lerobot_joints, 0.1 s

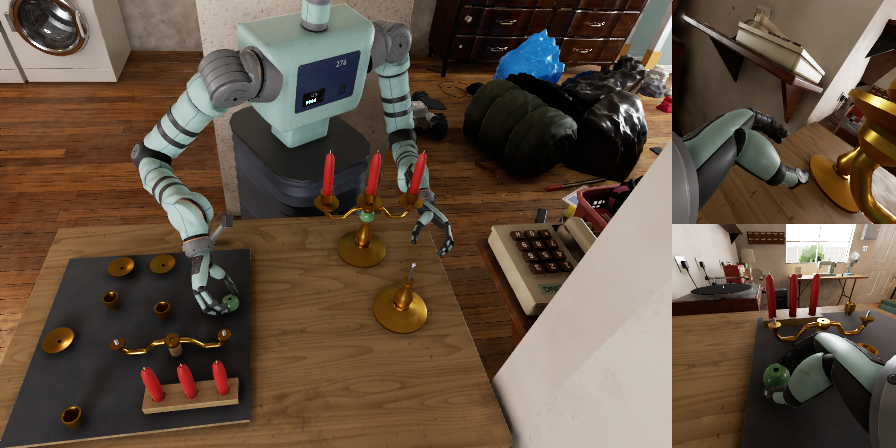R joints -23 35 20 127 41 -57 95, 372 -444 30, 60 38 -71, 53 -85 0, 28, tips 13 18 104, 18 58 106, 3 58 105. L joints 18 12 -32 108 -1 -45 120, 515 -4 67, 45 -84 -30, -88 -47 0, 52, tips 13 -7 105, 18 -72 105, 4 -72 105. Torso joints 257. Base. Camera 884 -623 790, -53 47 -71, 61 79 7
{"right_j1.pos": -23.3, "right_j2.pos": 34.7, "right_j3.pos": 20.5, "right_j4.pos": 127.2, "right_j5.pos": 41.1, "right_j6.pos": -57.3, "right_j7.pos": 94.6, "right_grip.pos": 35, "right_thumb_x.pos": 12.9, "right_thumb_y.pos": 17.6, "right_thumb_z.pos": 104.2, "right_index_x.pos": 17.8, "right_index_y.pos": 58.4, "right_index_z.pos": 105.6, "right_middle_x.pos": 3.1, "right_middle_y.pos": 58.2, "right_middle_z.pos": 105.1, "left_j1.pos": 18.3, "left_j2.pos": 12.4, "left_j3.pos": -32.1, "left_j4.pos": 107.9, "left_j5.pos": -0.6, "left_j6.pos": -44.6, "left_j7.pos": 119.7, "left_grip.pos": 64, "left_thumb_x.pos": 12.8, "left_thumb_y.pos": -7.2, "left_thumb_z.pos": 104.7, "left_index_x.pos": 17.7, "left_index_y.pos": -71.8, "left_index_z.pos": 105.4, "left_middle_x.pos": 3.5, "left_middle_y.pos": -71.6, "left_middle_z.pos": 105.4, "t1.pos": 256.8, "forward.pos": 0.0, "left.pos": 0.0, "turn_left.pos": 0.0}

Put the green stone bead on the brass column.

{"right_j1.pos": -23.1, "right_j2.pos": 36.4, "right_j3.pos": 22.2, "right_j4.pos": 129.9, "right_j5.pos": 43.8, "right_j6.pos": -61.3, "right_j7.pos": 97.2, "right_grip.pos": 16, "right_thumb_x.pos": 13.9, "right_thumb_y.pos": 29.5, "right_thumb_z.pos": 101.8, "right_index_x.pos": 17.4, "right_index_y.pos": 50.4, "right_index_z.pos": 104.0, "right_middle_x.pos": 3.3, "right_middle_y.pos": 54.8, "right_middle_z.pos": 104.2, "left_j1.pos": 18.3, "left_j2.pos": 12.4, "left_j3.pos": -32.1, "left_j4.pos": 107.9, "left_j5.pos": -0.6, "left_j6.pos": -44.5, "left_j7.pos": 119.7, "left_grip.pos": 64, "left_thumb_x.pos": 12.9, "left_thumb_y.pos": -6.9, "left_thumb_z.pos": 104.7, "left_index_x.pos": 17.7, "left_index_y.pos": -71.8, "left_index_z.pos": 104.6, "left_middle_x.pos": 3.5, "left_middle_y.pos": -71.2, "left_middle_z.pos": 105.3, "t1.pos": 256.8, "forward.pos": 0.0, "left.pos": 0.0, "turn_left.pos": 0.0}
